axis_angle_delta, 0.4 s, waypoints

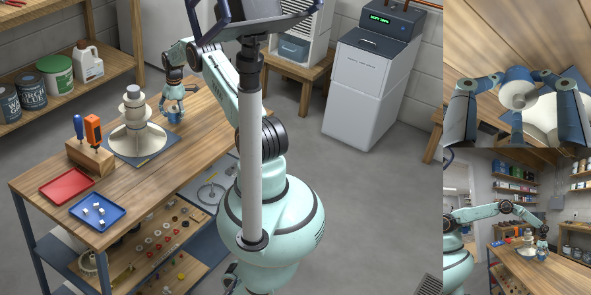R 494 -430 825, 0 0 -100, 0 100 0, 50, tips 0 -32 146, 30 16 146, -29 17 146. Base. Camera -331 1098 2045, 29 -72 -63, -92 -40 3

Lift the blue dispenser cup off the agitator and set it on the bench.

position: 0.1 0.0 -1.5; rotation: -1.00 -0.04 0.06 0.2; gripper: 3.8; thumb: 0.0 -0.1 0.0; index: 0.1 0.1 0.0; middle: -0.1 0.1 0.0
base: 0.0 0.0 0.0
